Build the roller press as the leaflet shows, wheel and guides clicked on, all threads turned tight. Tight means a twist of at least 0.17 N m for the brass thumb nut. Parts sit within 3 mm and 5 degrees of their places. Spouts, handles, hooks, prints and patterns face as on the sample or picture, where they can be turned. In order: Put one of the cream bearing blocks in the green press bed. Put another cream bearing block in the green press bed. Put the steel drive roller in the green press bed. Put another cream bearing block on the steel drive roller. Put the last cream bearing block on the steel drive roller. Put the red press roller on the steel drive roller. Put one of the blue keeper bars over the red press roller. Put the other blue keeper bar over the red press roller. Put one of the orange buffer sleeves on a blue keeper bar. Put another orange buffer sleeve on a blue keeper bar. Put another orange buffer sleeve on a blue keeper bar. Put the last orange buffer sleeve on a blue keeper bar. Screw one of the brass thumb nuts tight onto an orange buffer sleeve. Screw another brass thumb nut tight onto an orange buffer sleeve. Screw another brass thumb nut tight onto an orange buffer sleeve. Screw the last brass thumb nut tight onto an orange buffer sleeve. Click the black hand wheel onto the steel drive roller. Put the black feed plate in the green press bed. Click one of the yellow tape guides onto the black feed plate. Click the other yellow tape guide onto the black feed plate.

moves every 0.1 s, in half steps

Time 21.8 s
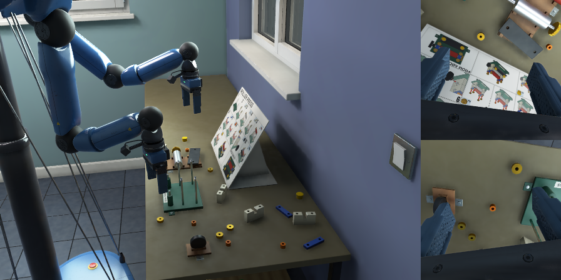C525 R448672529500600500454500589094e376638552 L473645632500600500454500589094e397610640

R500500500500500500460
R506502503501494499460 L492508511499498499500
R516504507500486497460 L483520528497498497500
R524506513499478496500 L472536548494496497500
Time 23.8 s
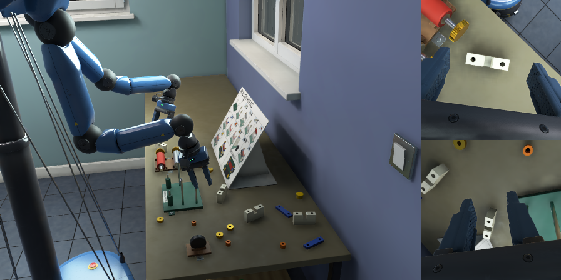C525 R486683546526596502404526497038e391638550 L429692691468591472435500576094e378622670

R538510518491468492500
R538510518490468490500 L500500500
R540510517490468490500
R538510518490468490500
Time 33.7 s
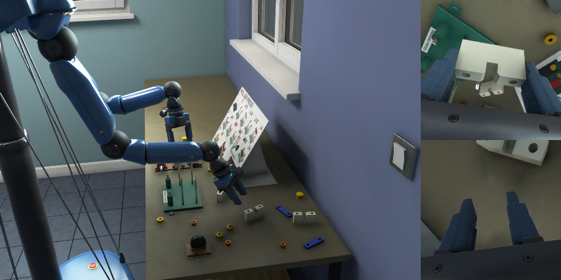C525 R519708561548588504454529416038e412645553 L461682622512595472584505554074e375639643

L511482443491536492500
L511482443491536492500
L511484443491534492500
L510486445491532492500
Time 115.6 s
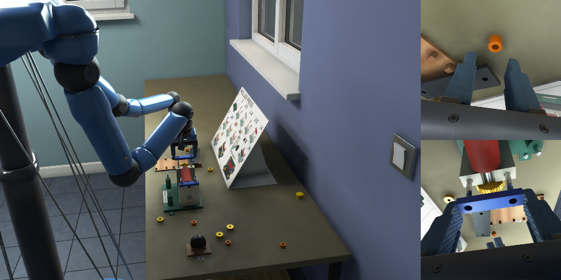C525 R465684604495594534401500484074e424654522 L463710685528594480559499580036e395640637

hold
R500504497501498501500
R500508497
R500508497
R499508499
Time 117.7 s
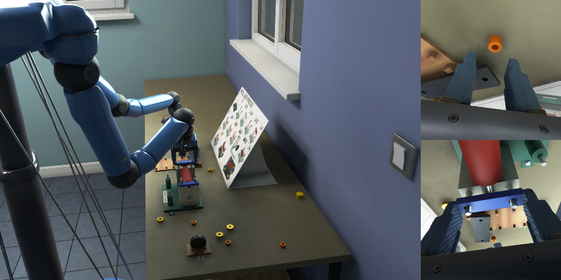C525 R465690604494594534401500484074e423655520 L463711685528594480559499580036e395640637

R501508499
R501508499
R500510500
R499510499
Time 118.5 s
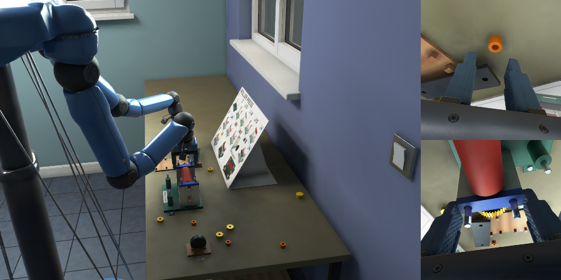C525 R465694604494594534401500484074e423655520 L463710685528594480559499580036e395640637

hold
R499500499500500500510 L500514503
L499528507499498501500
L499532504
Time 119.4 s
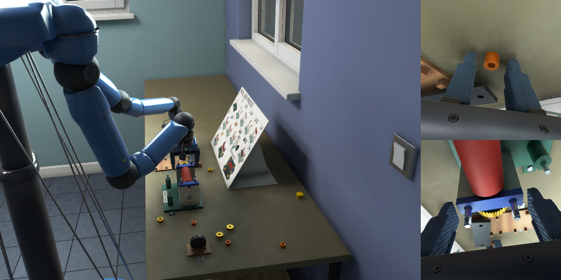C525 R465694604494594534401499484084e423655520 L463717686528594480559500581036e397637640

hold
hold
hold
hold
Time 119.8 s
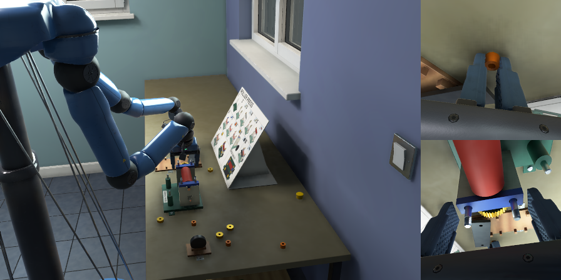C525 R465694604494594534401499484084e423655520 L463718686528594479559500581016e397637640

hold
R500496500
R500474500 L499500499500500500495
R500450500
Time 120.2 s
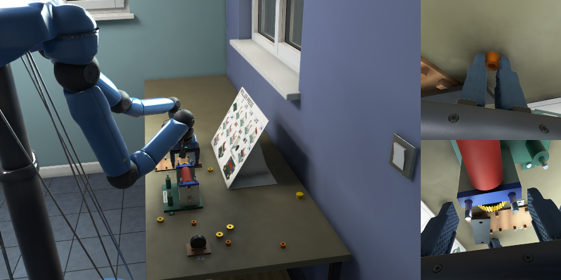C525 R465690604494594534401500484084e423655520 L462718686528594479559500581016e397637640

R500432500
R499424499499498499500
R503422491
R508430480497496497460 L500496500
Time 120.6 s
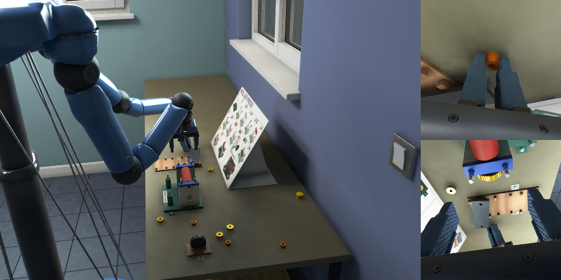C525 R465673602495594534402501483084e426653524 L462717686528594479559500581016e397637640

R521464453491490492460 L501476499
R533500426487484487460 L501456490
R540524411486482486500 L498450462
R540536405484480485460 L498454431
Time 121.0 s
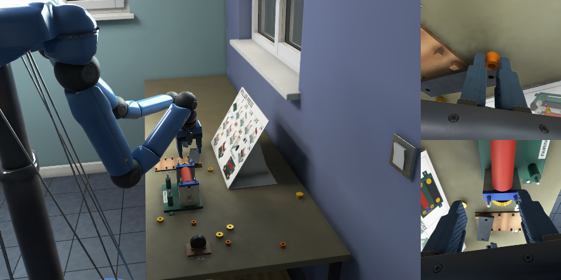C525 R473674586500597525405508470055e426654520 L462709680528594480559500581016e394641635

R540540405483480486500 L498460414
R540540408483480486500 L498466405
R542540409482480485500 L498468402
R542540409482480485500 L498468402
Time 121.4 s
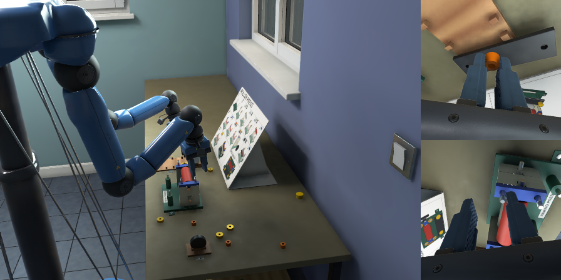C525 R482683565507599512412512454037e422656511 L462701660528594480559500581016e386650620

R540538408482480487500 L498468402
R542538406482480487500 L498466402
R542538406482480487500 L498466402
R540540408480480489500 L498468402
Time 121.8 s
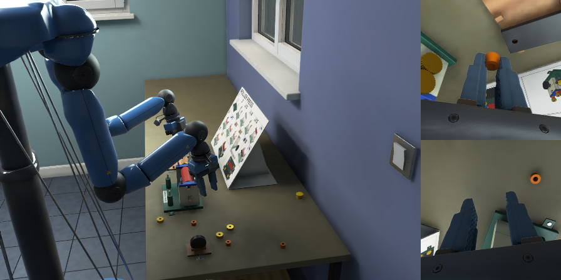C525 R490691547514599502420513441037e417658505 L461694641528594480559500581016e380655609

R540540408479482490500 L497468404
R542538406479482490500 L498466405
R543538408480480492500 L498468405
R542538409480480492500 L499468404
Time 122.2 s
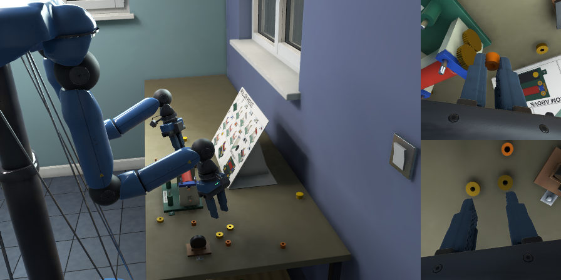C525 R500701524521597488432506427037e414658502 L460686617528594480558500581016e374657602

R539536412480482492500 L498468408
R536536421480484492500 L498474417
R525536449486488494500 L498494442
R513534476 L500514469
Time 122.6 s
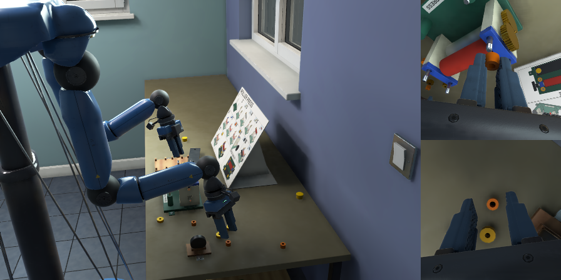C525 R506709509527594480440500420037e413658501 L460683601528594480559500581016e371657598

R504520493497498497500 L500514489
hold
hold
R500500500
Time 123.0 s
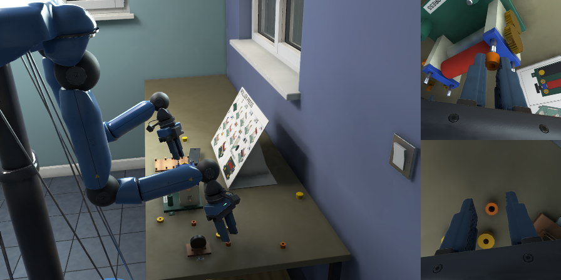C525 R506710509528594479441500419037e413658501 L460684601528594479559501581016e371657598

L500500500
L500502500
L500504500501500499500
L500506500
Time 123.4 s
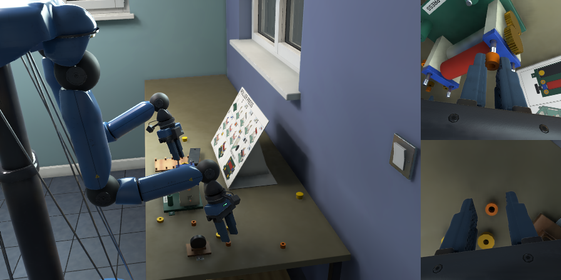C525 R506711509528594479441500419037e413658501 L460685601528594480559500581016e370657598

L500506500
L500508500
L500508500
L500508500
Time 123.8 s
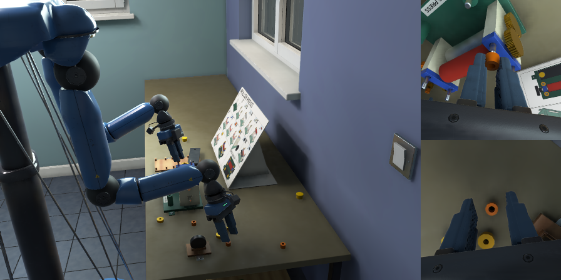C525 R506710509528594479441500419037e413658501 L460686601528594480559500581016e369657598

L500508500
L500508500
L499508501
L497504500
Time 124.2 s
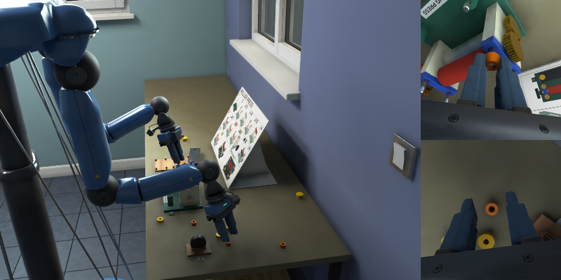C525 R506710509528594479441500419037e413658501 L460688601528594480559500581016e369658598

L496502499
L500500497
L503500497
L503500500
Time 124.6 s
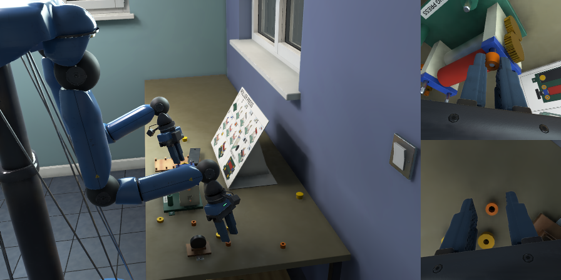C525 R506710509528594479441500419037e413658501 L460689601528594480559500581016e369658598

L503500503
L501500504
L499500504
L499504501
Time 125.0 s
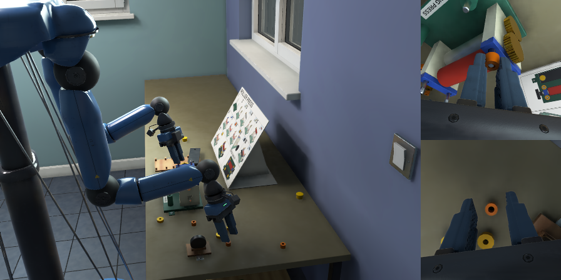C525 R506710508528594479441500419037e413658501 L460689601528594480559500581016e369658598

L500506500
L500508500
L500508500
L500508500
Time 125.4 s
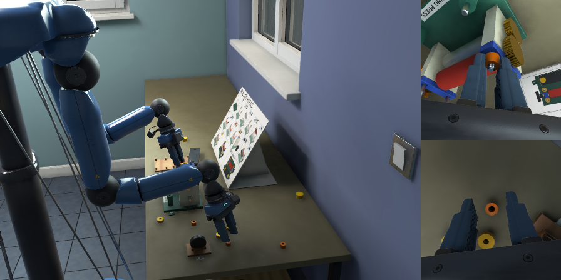C525 R506710509528594479441500419037e413658501 L460691601528594480559500581016e368658598

L500508500
hold
hold
hold
R500514503 L500500500500500500510
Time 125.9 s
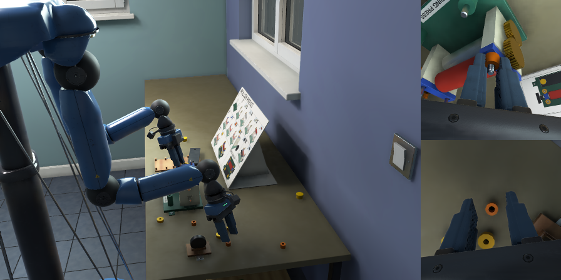C525 R506710509528594479441500419037e413658501 L460691601528594480559500581016e368658597

R499530504501500501500
R500532503
R500526500
R500514500
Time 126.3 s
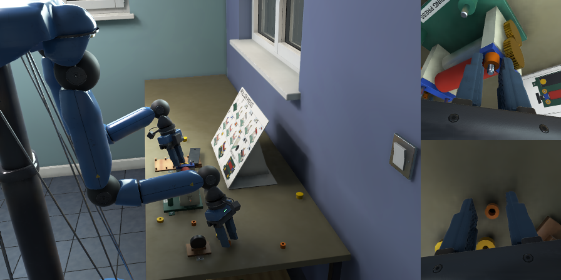C525 R506717509527594480441500419037e413658501 L460691601528594480559500581026e368658597

R499504501
hold
R500500500500500500476
hold
hold
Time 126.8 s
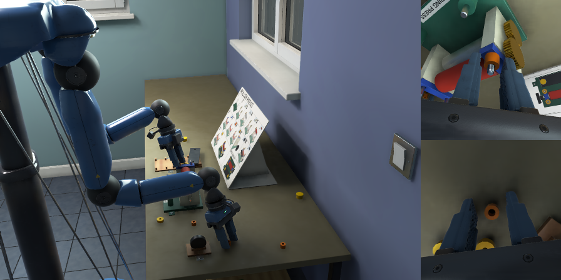C525 R506718509527594480441500419037e413658501 L460691601528594480559500581026e368658597

hold
hold
hold
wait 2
R500500500500500500495 L500496500
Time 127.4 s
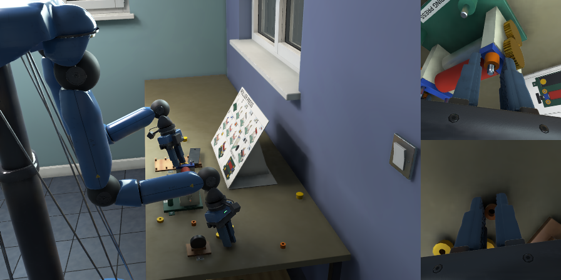C525 R506718509527594480441500419016e413658501 L460691601528594480559500581026e368658597

L500476500
L500456500
L500456500
L500464500
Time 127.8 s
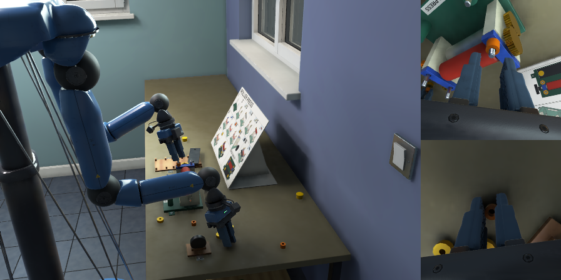C525 R506718509527594480441500419016e413658501 L460684601528594480559500581026e370657598

L500478500
R500494500
R499474501
R494454509500498500500
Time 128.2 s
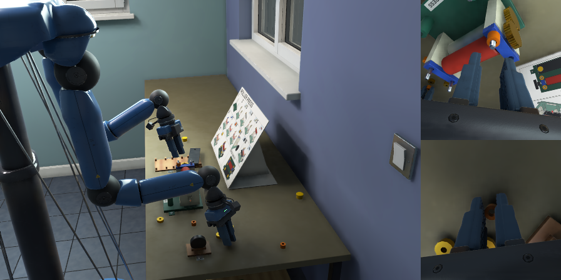C525 R506716509527594480441500419016e413658501 L460681601528594480559500581026e371657598

R482448535500490500500
R471450561500484500500
R464452577501480501500
R461454585501478501500
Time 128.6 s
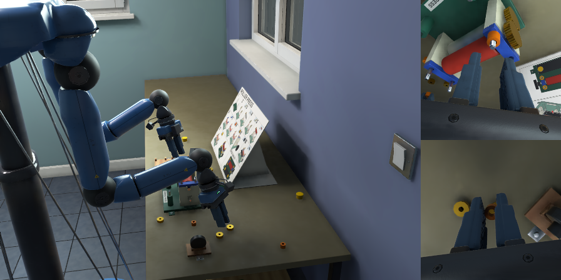C525 R501704521529594483450500414016e410658501 L460681601528594480559500581026e371657598

R458458588500478503500
R458458588500478503500
R460456589501476501500
R460456589503476500500
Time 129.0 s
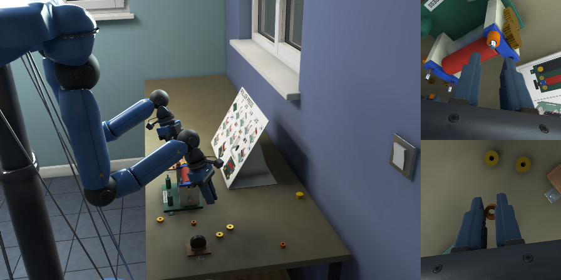C525 R491694541531594488466499406016e411658502 L460682601528594480559500581026e371657598

R458456588503478500500
R460456587500478500500
R461458585500478500500
R464464579500480500500
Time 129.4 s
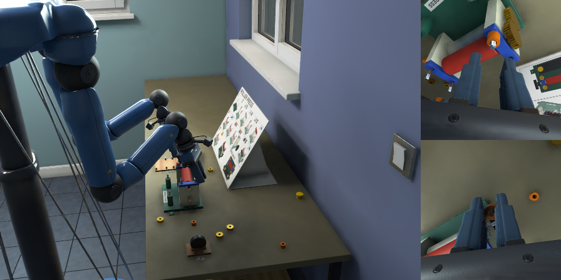C525 R482684560533594494482500402016e415658507 L460681601528594480559500581026e371657598

R475488557500486500500
R486510531500492500500
R496512513
hold
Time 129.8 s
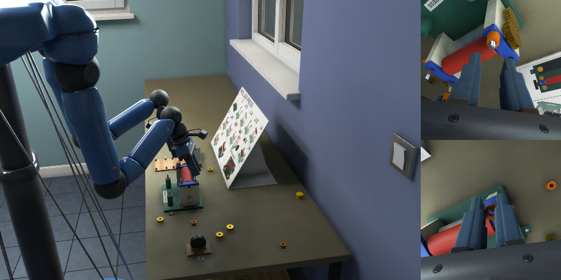C525 R479684568534594496489499401016e416657510 L460682601528594480559500581026e371657598

R500500500
hold
hold
R500502500
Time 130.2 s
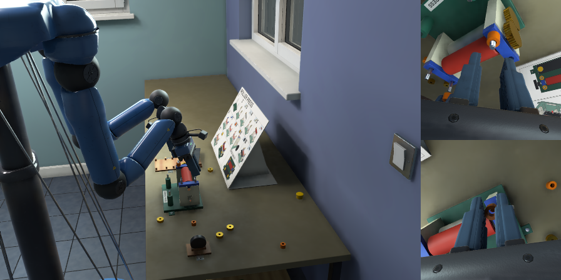C525 R479684568534594496489500401016e416657510 L460682601528594480559500581026e371657598

R500504497
R500508497
R500510500
R500510500
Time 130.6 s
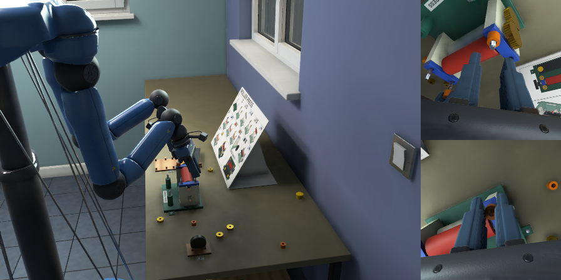C525 R479686568534594496489500401016e415657509 L460681601528594480559500581026e371657598

R500510500
R500510500
R500510500
R497506500
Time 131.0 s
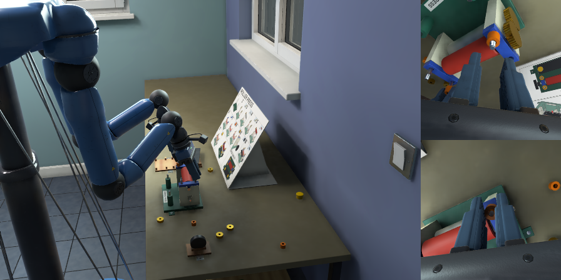C525 R479688568534594496489500401016e415657508 L460681601528594480559500581026e371657598

R496502499
R500502497501500501500
R501500496
R503500497
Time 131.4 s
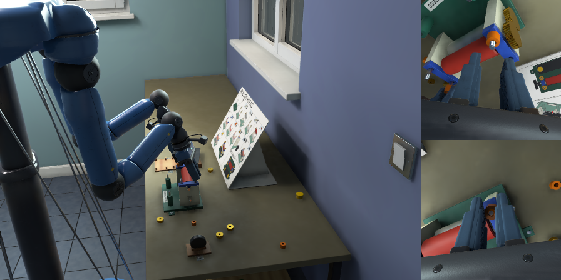C525 R479689568533594497489501401016e415658508 L460682601528594480559500581026e371657598

R503500500499500499500
R501500501
R500500503
R499504501
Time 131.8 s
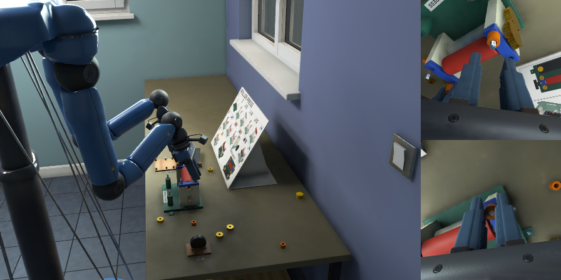C525 R479689568534594496489500401016e415658508 L460681601528594480559500581026e371657598

R499506499
R500508497
R500508500
R500508500
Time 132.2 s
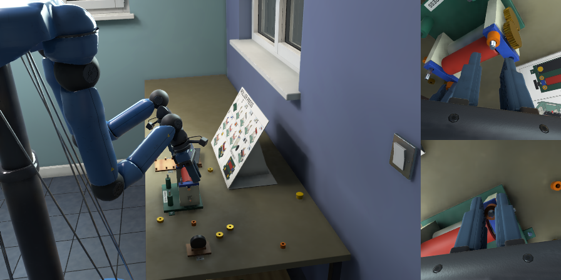C525 R479690568534594497489500401016e415658508 L460682601528594480559500581026e371657598

R500508500
hold
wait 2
R499500499500500500510
hold
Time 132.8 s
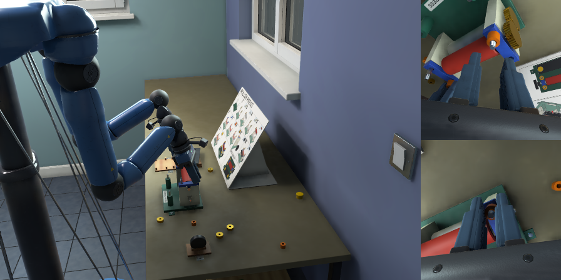C525 R479692568534594496489500401016e414658507 L460682601528594480559500581026e371657598

hold
hold
R500486500
R500462500
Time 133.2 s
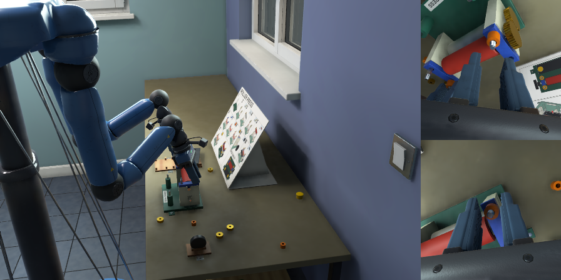C525 R479691568534594496489500401026e414658508 L460682601528594480559500581026e371657598

R511450491500502500510
R527454476500506500500
R546474459501510501500 L500488494
R563504444500512503500 L503468486
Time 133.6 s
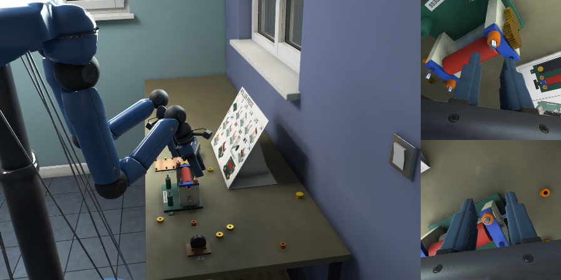C525 R484682563533594496485501401036e417657510 L460680601528594480559500581026e371657598

R573524434499516501500 L511468463500500500510
R574530433500516500500 L521490431
R576528434500516500500 L526508408
R576528434499516499500 L526514399
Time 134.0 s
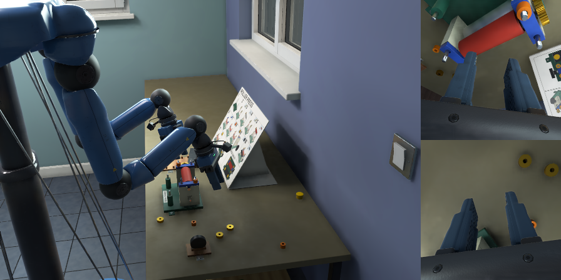C525 R501688548531595492473500404036e421657509 L464678587528594480559500581036e375657596

R574528433499516499500 L526514399
R574528433499516499500 L526514399
R575528436500516497500 L526516399
R575528436500516497500 L528516401
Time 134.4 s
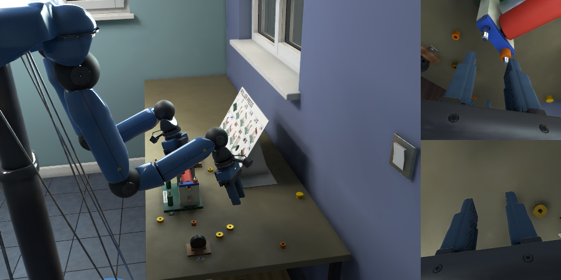C525 R517694534530595488462500408036e428656509 L470681564528594480559499581036e380655591

R576528434499516499500 L528516401
R576528434499516499500 L526518399
R576528434499516499500 L523536414
R574528433499516499500 L518562436
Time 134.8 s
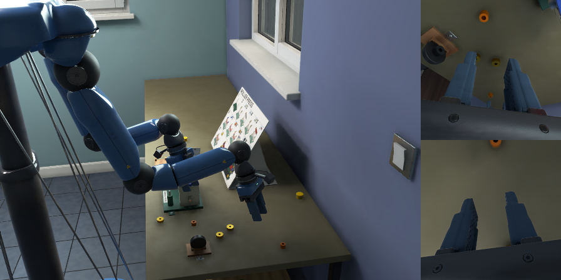C525 R532700521529594484452500412036e440652508 L475685545528594480559499581036e388653584

R575526436500514497500 L510584462
R570526440500514497500 L503594486499502501500
R555528453499512499500 L500584500
R531532474499506499500 L499562504
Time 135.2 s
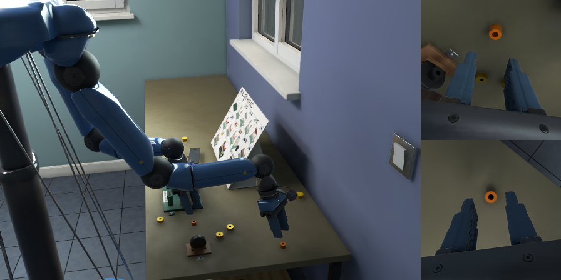C525 R549707505527594480442500419036e454646506 L477706537527594480559500581036e388652582

R513526490 L497536503
L499514501
hold
R499500501
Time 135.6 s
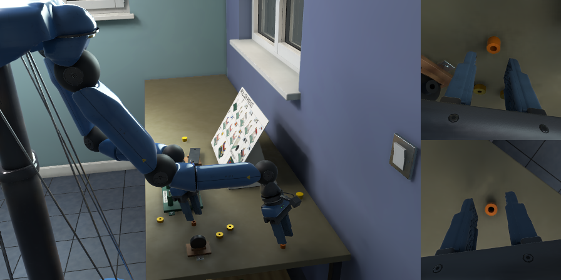C525 R550710504527594480441500419036e455645506 L477710538527594480559500581036e388652583

hold
R500500500500502500500 L500508500
L500522500
L500530500501498499500
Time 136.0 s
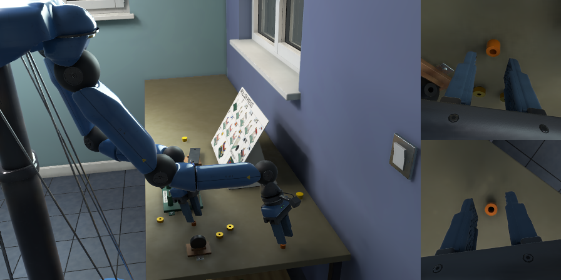C525 R550710504527594480440500420036e455645506 L477713538527594480559500581036e388652583

L500530500
L499520501
L499508501
hold
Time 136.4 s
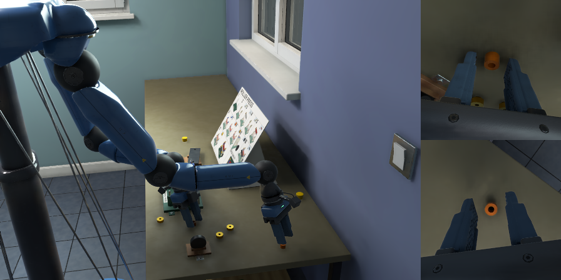C525 R550710504527594480440500420036e455645506 L477717538528594480559499581036e388652582

L500500500
L500500500500500500477
hold
L500498500
hold
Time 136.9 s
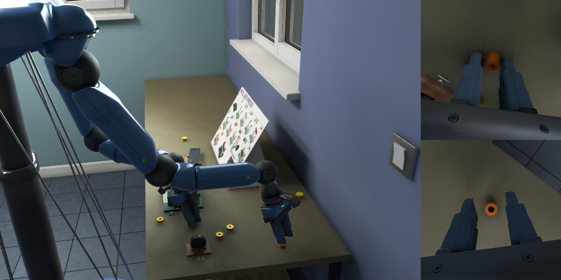C525 R550710504527594480441500420036e455645506 L477717538528594480559499581017e388652582

hold
L500500500500500500494
L500488500
L499466501
